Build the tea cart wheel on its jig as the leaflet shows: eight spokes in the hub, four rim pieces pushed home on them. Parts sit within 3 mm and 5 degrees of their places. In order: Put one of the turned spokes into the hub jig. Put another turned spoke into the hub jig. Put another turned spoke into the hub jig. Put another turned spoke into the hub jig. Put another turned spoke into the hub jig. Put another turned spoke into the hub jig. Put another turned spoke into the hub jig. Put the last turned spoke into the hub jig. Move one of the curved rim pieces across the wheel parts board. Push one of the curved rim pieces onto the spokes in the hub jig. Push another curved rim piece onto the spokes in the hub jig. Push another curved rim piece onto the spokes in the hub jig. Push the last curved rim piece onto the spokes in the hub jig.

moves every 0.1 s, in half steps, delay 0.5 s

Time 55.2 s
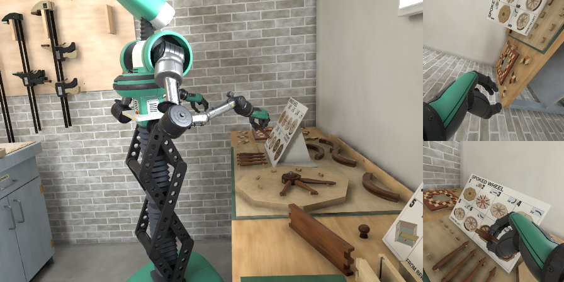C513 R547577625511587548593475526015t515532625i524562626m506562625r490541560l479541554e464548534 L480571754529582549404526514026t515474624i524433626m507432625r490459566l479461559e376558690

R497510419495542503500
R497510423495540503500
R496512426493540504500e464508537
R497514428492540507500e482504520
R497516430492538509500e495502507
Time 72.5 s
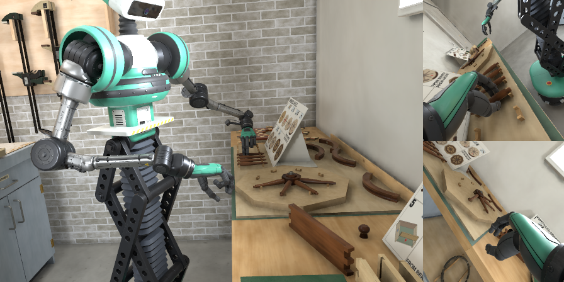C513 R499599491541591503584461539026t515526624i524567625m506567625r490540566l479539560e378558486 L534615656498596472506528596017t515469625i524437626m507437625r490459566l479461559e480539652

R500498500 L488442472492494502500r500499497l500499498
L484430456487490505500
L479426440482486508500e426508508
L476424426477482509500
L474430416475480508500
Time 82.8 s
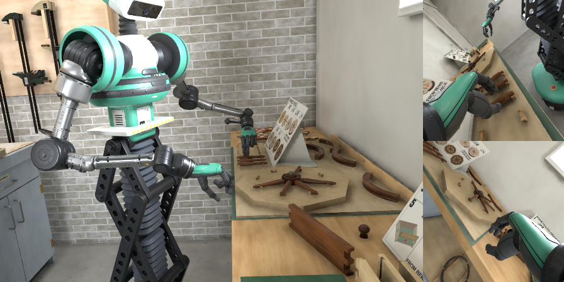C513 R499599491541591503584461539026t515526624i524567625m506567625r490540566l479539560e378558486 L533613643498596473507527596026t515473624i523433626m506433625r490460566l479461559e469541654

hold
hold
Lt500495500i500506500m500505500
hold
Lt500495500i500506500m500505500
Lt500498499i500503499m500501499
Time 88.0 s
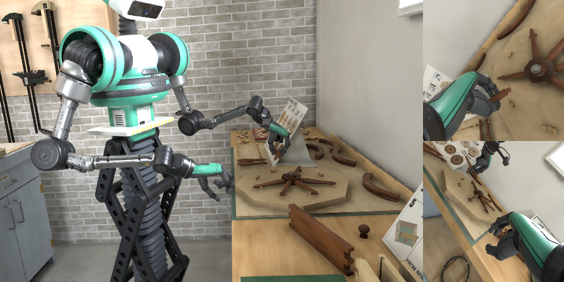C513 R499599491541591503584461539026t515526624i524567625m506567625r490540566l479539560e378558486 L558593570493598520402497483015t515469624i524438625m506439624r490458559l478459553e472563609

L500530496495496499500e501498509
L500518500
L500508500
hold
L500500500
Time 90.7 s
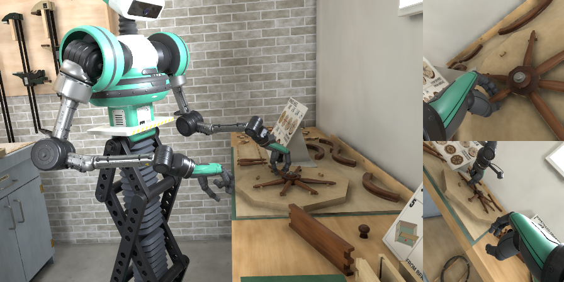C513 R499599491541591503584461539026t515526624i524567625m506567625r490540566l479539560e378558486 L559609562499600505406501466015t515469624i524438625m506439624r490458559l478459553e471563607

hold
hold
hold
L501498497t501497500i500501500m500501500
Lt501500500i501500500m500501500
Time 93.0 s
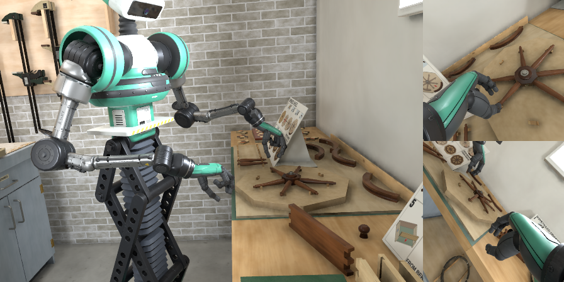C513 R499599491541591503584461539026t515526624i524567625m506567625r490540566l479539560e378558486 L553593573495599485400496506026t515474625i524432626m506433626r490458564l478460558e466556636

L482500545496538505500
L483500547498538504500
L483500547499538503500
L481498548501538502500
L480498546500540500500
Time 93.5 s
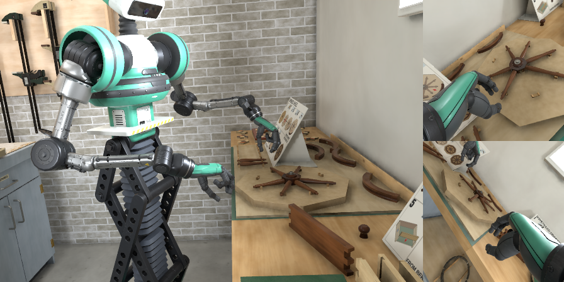C513 R499599491541591503584461539026t515526624i524567625m506567625r490540566l479539560e378558486 L548591584485597480407493535026t515474625i524432626m506433626r490460566l478461559e464547650

L480500546499540498500
L483500547500538496500
L485500546500536496500
L484502544498536492500
L484504544496536489500
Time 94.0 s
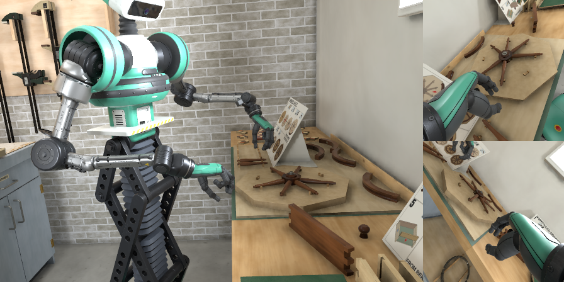C513 R499599491541591503584461539026t515526624i524567625m506567625r490540566l479539560e378558486 L543591597477596487426492567026t515474625i524432626m506433626r490460566l478461559e464536660

L482506545495536487500
L484510544494534485500
L484516544491534484500
L484522544488534484500
L486526543487532485500
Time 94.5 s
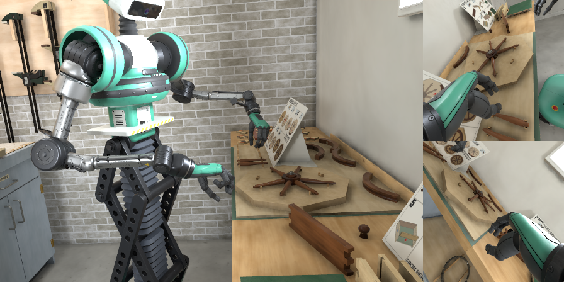C513 R499599491541591503584461539026t515526624i524567625m506567625r490540566l479539560e378558486 L539592609480598492452497587026t515474625i524432626m506433626r490460566l478461559e461533662

L486530543485530486500
L487532542483528487500
L488534539483526487500
L491530533484522488500
L493526525488518491500
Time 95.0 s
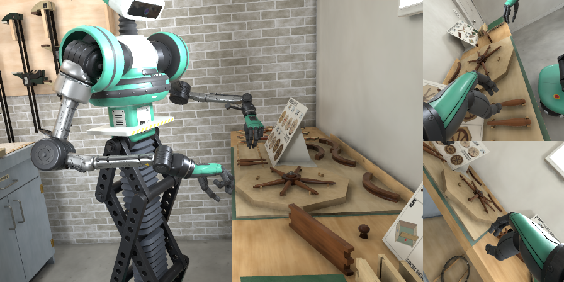C513 R499599491541591503584461539026t515526624i524567625m506567625r490540566l479539560e378558486 L536595619491599488477510597026t515474625i524432626m506433626r490460566l478461559e458535661

L495518515493510495500
L497510506497506499500
L499504503500502500500
hold
hold
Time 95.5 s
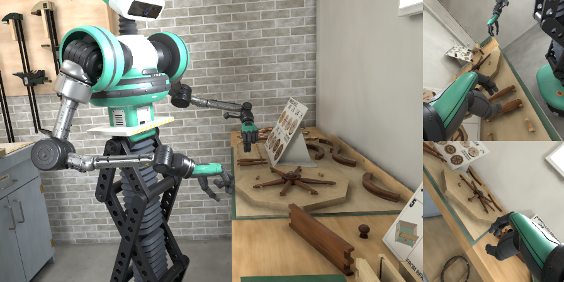C513 R499599491541591503584461539026t515526624i524567625m506567625r490540566l479539560e378558486 L533604629499597474503526596026t515474625i524432626m506433626r490460566l478461559e460539658

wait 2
L500506500
L500516500500502500500
L502528499500504500500
L502534499500504500500
L502534499
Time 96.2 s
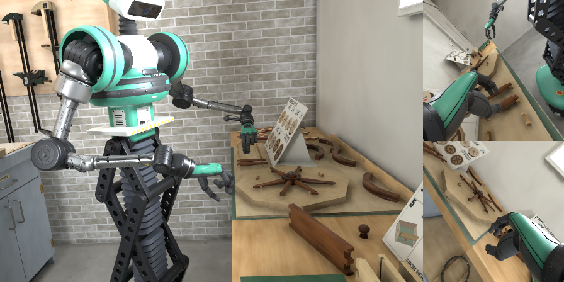C513 R499599491541591503584461539026t515526624i524567625m506567625r490540566l479539560e378558486 L532605630499596473505527596026t515474625i524432626m506433626r490460566l478461559e461539658

L501530497
L500520500
L500512500
hold
hold
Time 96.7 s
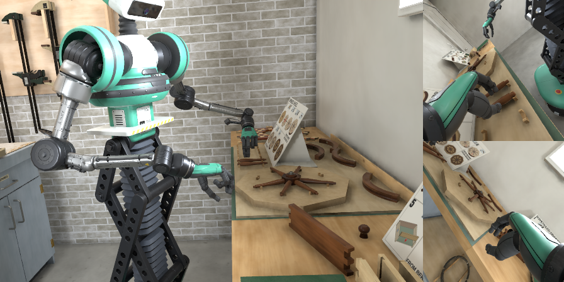C513 R499599491541591503584461539026t515526624i524567625m506567625r490540566l479539560e378558486 L533611630498596473507528596026t515474625i524432626m506433626r490460566l478461559e464541655

hold
hold
hold
Lt500494500i500506500m500506500
hold
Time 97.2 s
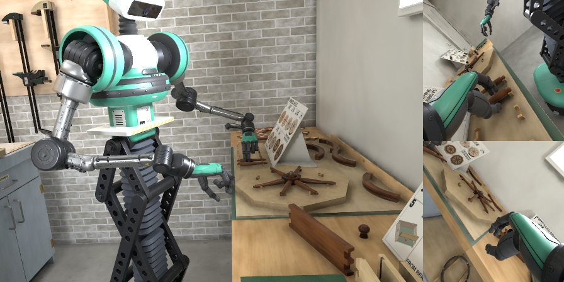C513 R499599491541591503584461539026t515526624i524567625m506567625r490540566l479539560e378558486 L533615630498596473507527596026t515474625i524432626m506433626r490460566l478461559e465542654

Li500506500m500506500
Lt500498499i500502499m500502499
Lt501494498i499503499m500502499r500500498l501499498
Lr500500497
L500496500m500502499l501500497
L500488500i500504499r500500497l500500498
L501474497501498497500r500500497l500500498
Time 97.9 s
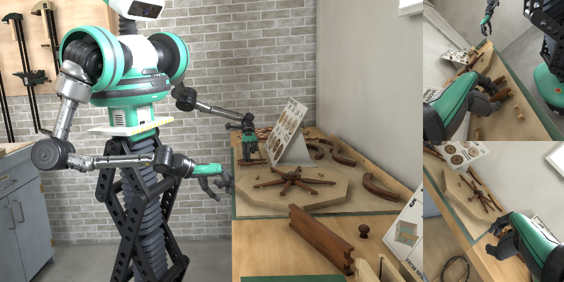C513 R499599491541591503584461539026t515526624i524567625m506567625r490540566l479539560e378558486 L533615630498596473507527596016t515469625i524437626m506438626r490460566l478461559e465542654

L501464495502496496500t500495499l500500498e478484518
L505456488504490495500
L510450481508482493500r500499498l500499498
L513450474509474492500
L514454469513470490500
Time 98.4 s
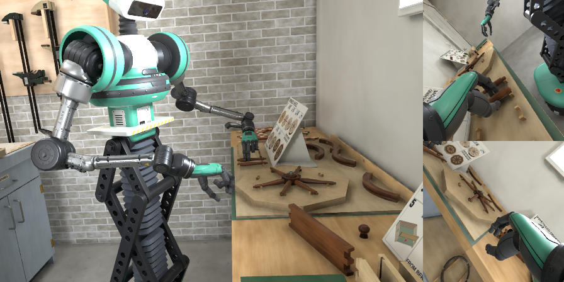C513 R499599491541591503584461539026t515526624i524567625m506567625r490540566l479539560e378558486 L533614630498596473507527596015t515468624i524438625m506439625r490460562l479461556e465542654

L517458465514466488500
L517462462514466488500
L519464461513466490500
L519466461513466490500
L519470461513464490500e480490505
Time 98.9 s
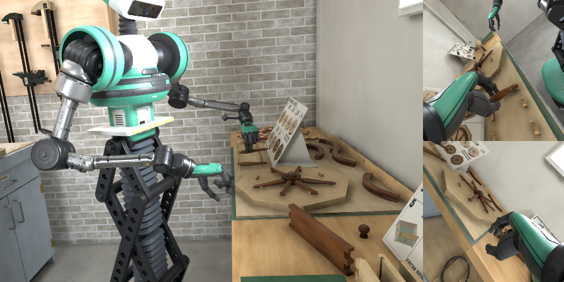C513 R499599491541591503584461539026t515526624i524567625m506567625r490540566l479539560e378558486 L536601625509598481492519598015t515468624i524438625m506439625r490459559l478459554e453538658

L518472459513464490500e489492504
L518474459514466492500e496504498
L518478459512464493500
L518482459510464494500
L518486459510464494500
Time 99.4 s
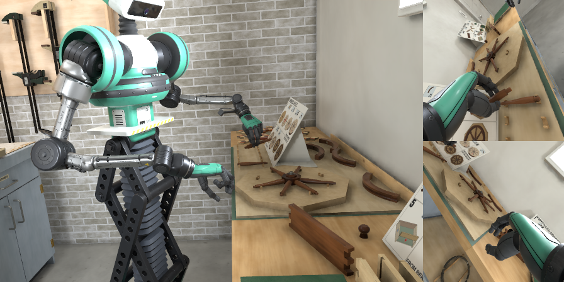C513 R499599491541591503584461539026t515526624i524567625m506567625r490540566l479539560e378558486 L541593616520598496466510593015t515468624i524438625m506439625r490459559l478459554e446537659

L518490459510462497500
L518494459508462498500
L516496460507462496500
L515496459505462497500
L514496460503462498500
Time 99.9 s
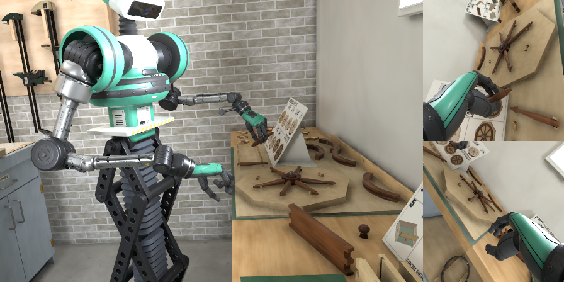C513 R499599491541591503584461539026t515526624i524567625m506567625r490540566l479539560e378558486 L546587606524596516436503577015t515468624i524438625m506439625r490459559l478459554e446542655

L514498460503462501500
L512498461503462501500
L510498462502462499500
L508500463502462499500
L507500464500462500500t502495499r500499500
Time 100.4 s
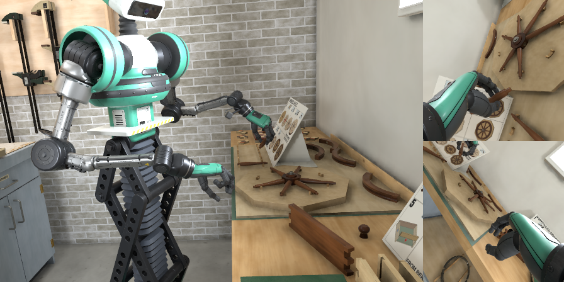C513 R499599491541591503584461539026t515526624i524567625m506567625r490540566l479539560e378558486 L550586597519594527416501554015t515468624i524438625m506439625r490459559l478459554e450553643

L507500464500462500500
L504500463500462500500e528512437
L504500463500462500500e536504454
L502502464498462501500e543500466
L500502468496462500500e541498471
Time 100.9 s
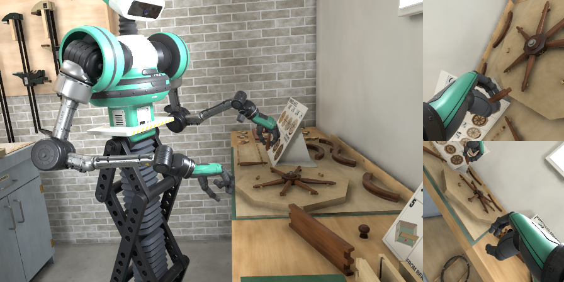C513 R499599491541591503584461539026t515526624i524567625m506567625r490540566l479539560e378558486 L552586586507594533402501519015t515468624i524438625m506439625r490459559l478459554e458563622

L498504469496462500500e539498471
L498502469493462500500e537496472
L495504468493462500500e528496468
L494508469490464499500
L494510469488464500500
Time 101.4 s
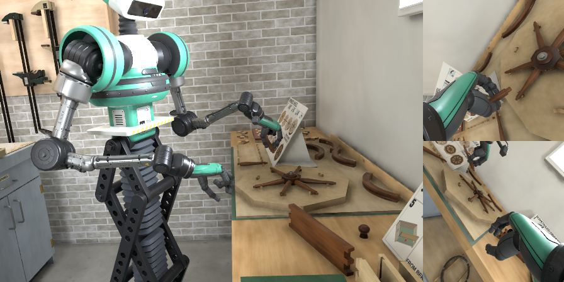C513 R499599491541591503584461539026t515526624i524567625m506567625r490540566l479539560e378558486 L552586577495595532401500485015t515468624i524438625m506439625r490458559l478459554e467564610

L493512472487464498500
L491516473487464498500
L491518473487464498500
L489518474487464498500
L488518475486466496500e495496471
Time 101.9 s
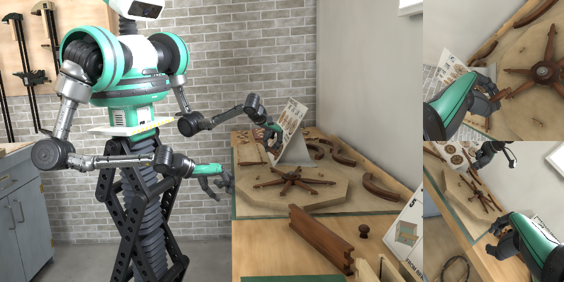C513 R499599491541591503584461539026t515526624i524567625m506567625r490540566l479539560e378558486 L551588569487597521412498453015t515468624i524438625m506439625r490458559l478459554e473563600

L488520475486466496500e500498484
L489520477485466497500e504498491
L489522477485466497500e503498494
L490524478486470496500e502498499
L490530483488474495500e501500506
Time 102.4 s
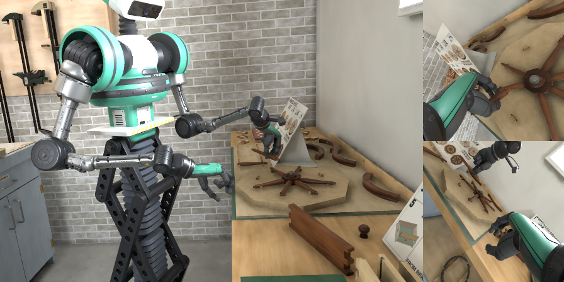C513 R499599491541591503584461539026t515526624i524567625m506567625r490540566l479539560e378558486 L549592562485599506429493430015t515468624i524438625m506439625r490458559l478459554e471563591

L493532488491482496500t500495499e500502507
L494532494495490499500e501502509
L498526497497494499500e506500510
L500518500e510500513
L500508500e509500511
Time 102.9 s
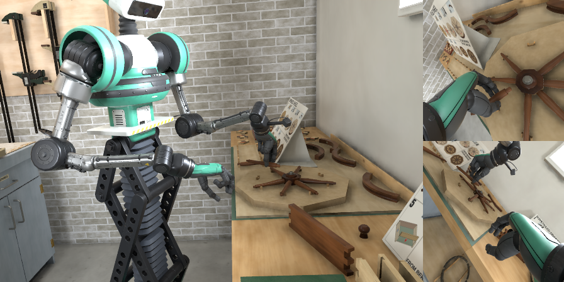C513 R499599491541591503584461539026t515526624i524567625m506567625r490540566l479539560e378558486 L546598555488599490451485414015t515468624i524438625m506439625r490458559l478459554e472562588

L500502500
hold
hold
hold
hold
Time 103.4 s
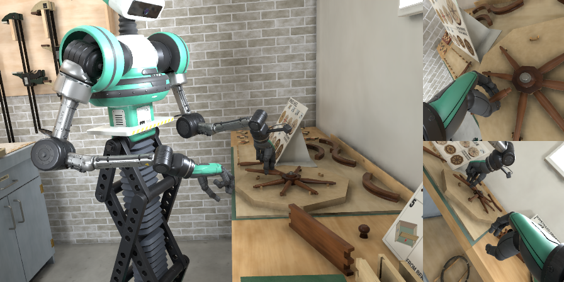C513 R499599491541591503584461539026t515526624i524567625m506567625r490540566l479539560e378558486 L545605554491599486458483411015t515468624i524438625m506439625r490458559l478459554e473563592

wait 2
L503510501
L505522504503500501500
L506524503
L504518500
L503510498
L505504497
L509500495
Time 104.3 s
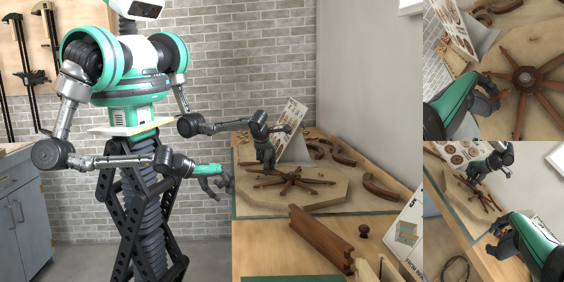C513 R499599491541591503584461539026t515526624i524567625m506567625r490540566l479539560e378558486 L545606554491599485458483411015t515468624i524438625m506439625r490458559l478459554e473563592

L510498494
L515498494
L515502494499500498500
L516504491498500497500
L516502491498500497500
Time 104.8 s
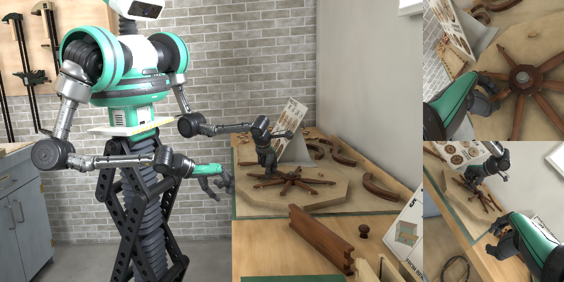C513 R499599491541591503584461539026t515526624i524567625m506567625r490540566l479539560e378558486 L547610554490599487458484411015t515468624i524438625m506439625r490458559l478459554e474562591

L510502494
L505502497
hold
hold
hold
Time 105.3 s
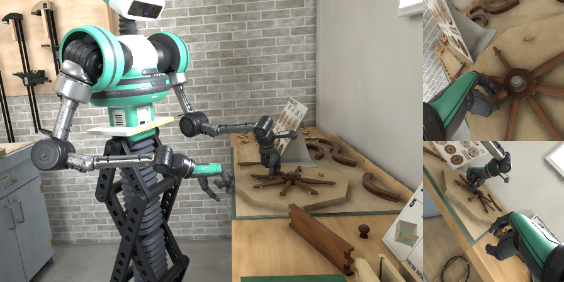C513 R499599491541591503584461539026t515526624i524567625m506567625r490540566l479539560e378558486 L551610552492599486458484411015t515469624i524438625m506439625r490458559l478459554e477561589

L503500498t502497499i500501500m500501500
Lt501500500i500500501m500501500
Lt500501500i500499500m500499500
L502498499t500502500i500498500m500498500
L502494499t500502500i500497500m500497500
L500484500500502500500t500503500i500497500m500497500
L498472504499506498500t500503500i500497500m500496500r500500501l500500501
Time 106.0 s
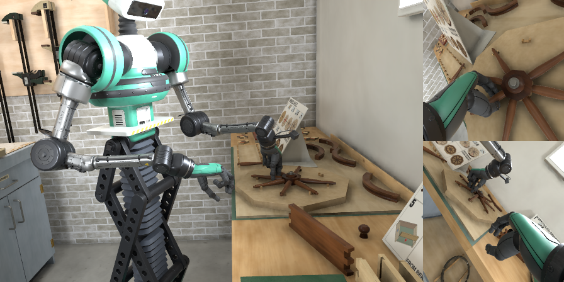C513 R499599491541591503584461539026t515526624i524567625m506567625r490540566l479539560e378558486 L552610551492599486458484411016t513469624i524438625m506438625r490458559l478459554e477561588

L496464509498510497500t501502500i500497500r500500502l501502503
L494460517495516496500r500499503
L493460525494524494500r500499503l501501503e486510552
L492464530493532492500t501500500r500500502e492508578
L491472533492536491500r500500502l500500502e491504588
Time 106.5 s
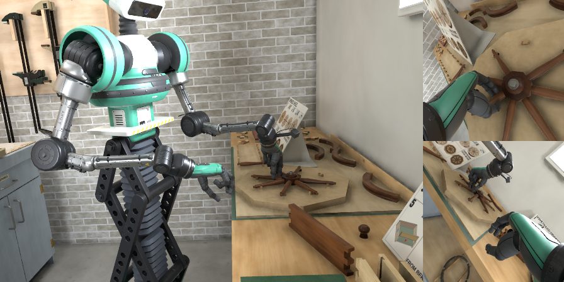C513 R500599490541591503584461539026t515526624i524567625m506567625r490540566l479539560e378558486 L552608551492599486457484411022t513472624i524435625m507435625r490458559l478459554e477561589

L491478536489538493500l500500502e478502578
L491480536488538495500r500501502e467502563
L491480536488536495500
L492482535489536497500
L492486535488538500500r500501501
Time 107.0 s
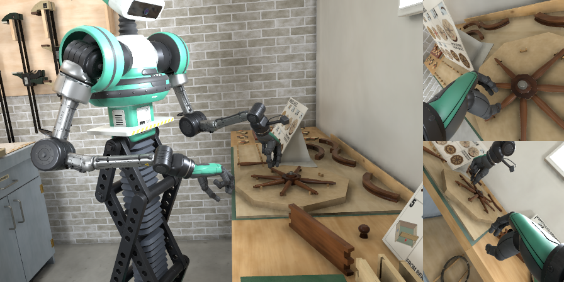C513 R499599491541591503584461539026t515526624i524567625m506567625r490540566l479539560e378558486 L550598557495598482436483425026t515473624i524433626m507433625r490458563l479461558e474563604

L493490536488538500500
L493494536489538502500
L492496535490538503500
L493496532492538502500
L493498532492538502500
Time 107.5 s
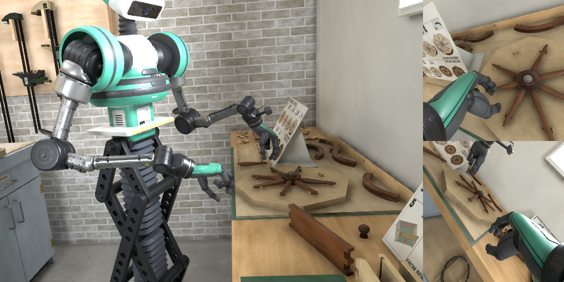C513 R499599491541591503584461539026t515526624i524567625m506567625r490540566l479539560e378558486 L547593566491596474415479452026t515474624i524433626m507433625r490459565l479461559e467562621

L491500533495538503500
L492500535497538502500
L493500532498540501500
L493500532498540501500
L491500533500538500500
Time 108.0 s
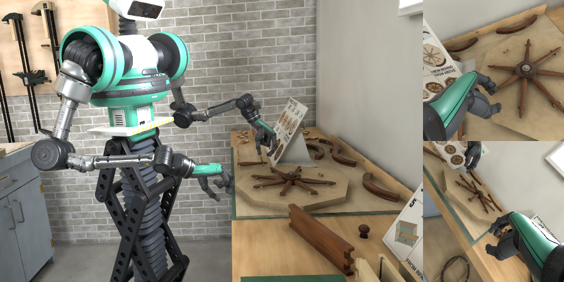C513 R499599491541591503584461539026t515526624i524567625m506567625r490540566l479539560e378558486 L545592575480594472404475486026t515474624i524433626m507433625r490460566l479461559e463557635

L491500533500538500500
L492500530500540500500
L492498530500540500500
L492498530500538500500
L490500531499538498500
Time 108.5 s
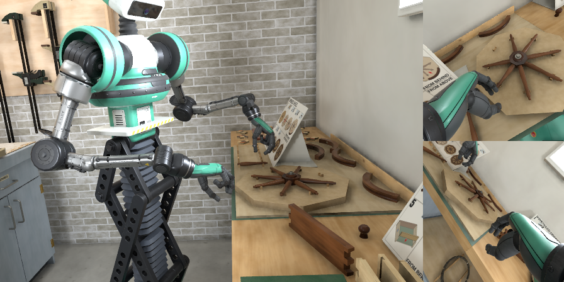C513 R499599491541591503584461539026t515526624i524567625m506567625r490540566l479539560e378558486 L543592582471593478405474517026t515474624i524433626m507433625r490460566l479461559e463552643

L490500531500540496500
L489500529499540494500
L489498529498538492500
L488500528497536490500
L489502529495536487500
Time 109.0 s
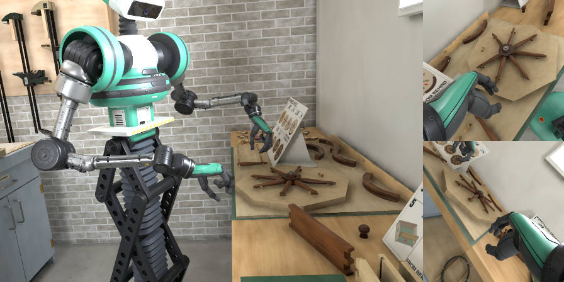C513 R499599491541591503584461539026t515526624i524567625m506567625r490540566l479539560e378558486 L540592592466594491418475551026t515474624i524433626m507433625r490460566l479461559e465544652

L489504529494536485500
L488508528492536486500
L488510528491536484500
L489514529489534485500
L489516529487534485500
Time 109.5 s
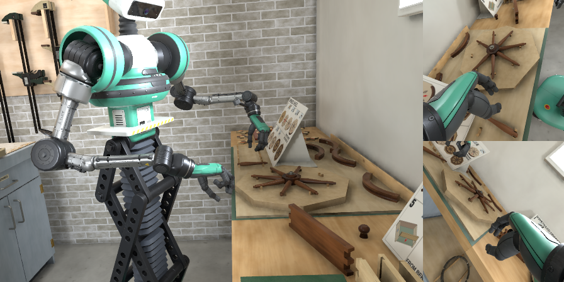C513 R499599491541591503584461539026t515526624i524567625m506567625r490540566l479539560e378558486 L538592599472596499438483577026t515474624i524433626m507433625r490460566l479461559e463540656

L489518529485532486500
L488520528482532485500
L489520529482532485500
L491522528480530486500
L491526528480530489500
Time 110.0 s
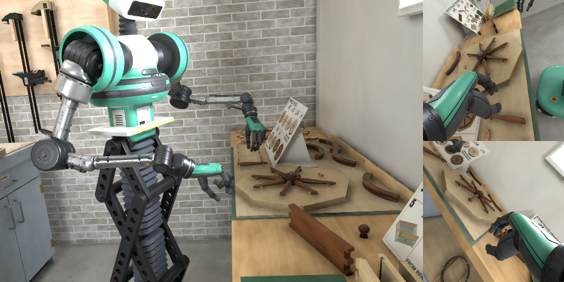C513 R499599491541591503584461539026t515526624i524567625m506567625r490540566l479539560e378558486 L535595607486599497464498593026t515474624i524433626m507433625r490460566l479461559e458539658

L493526527480528489500
L494524522483522491500
L496520516487516494500
L496514509492512498500
L496508505495506499500
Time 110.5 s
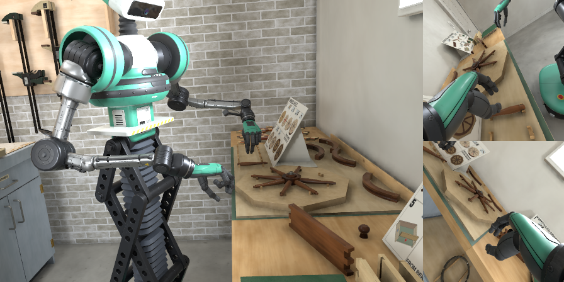C513 R499599491541591503584461539026t515526624i524567625m506567625r490540566l479539560e378558486 L533600613495599484488515598026t515474624i524433626m507433625r490460566l479461559e455541656

hold
hold
hold
hold
hold
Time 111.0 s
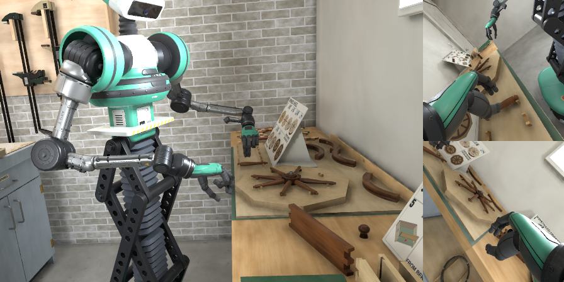C513 R499599491541591503584461539026t515526624i524567625m506567625r490540566l479539560e378558486 L532605617498596472505528596026t515474624i524433626m507433625r490460566l479461559e459543654

L502508499500502500500
L502516499
L502526499502502499500
L500534500
L501534497500502500500
L499528498
L500518500
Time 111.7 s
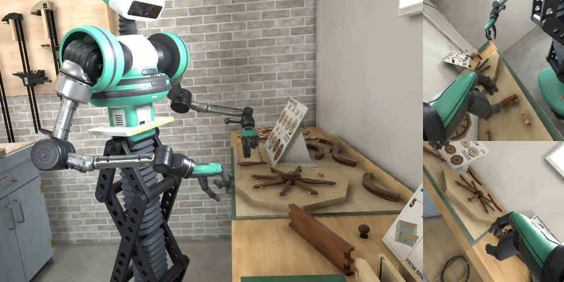C513 R499599491541591503584461539026t515526624i524567625m506567625r490540566l479539560e378558486 L532607617498596472506528596026t515474624i524433626m507433625r490460566l479461559e460544653

L500512500
L500506500502500499500
hold
hold
hold
